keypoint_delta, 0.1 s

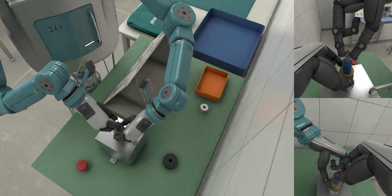R -100 620 292, 42 88 21, 45 0 -89, 1, tips 17 35 125, 18 58 126, 6 45 63. L -95 684 291, -59 76 26, 40 0 92, 15, tips 16 -26 124, 15 -68 125, 6 -45 63. Base. Camera 840, 0 85 52, 100 1 0

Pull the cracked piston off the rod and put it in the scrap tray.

R500500500498499505502499497t501497500i500502500m500500500 L500501500494499487506499515t501486496i502516495m500501501
